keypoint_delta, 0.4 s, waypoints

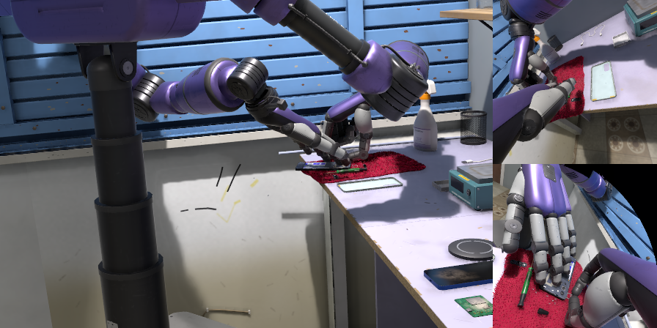R 269 517 1960, -4 100 -5, -94 -3 33, 0, tips 29 72 195, 31 99 198, 12 78 112, -17 74 101, -38 72 92. L 105 521 1769, -5 100 -4, -77 -6 -63, 52, tips 97 -182 130, 47 -251 169, 7 -268 178, -31 -254 171, -70 -215 149. Camera 526, -2 25 97, 100 7 0

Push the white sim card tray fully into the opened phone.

R502498507500500500500500499t501503499i500497499m500500500r500500499l501500500 L502504504498497496489501491t501499500m497502503r500501500l499500500
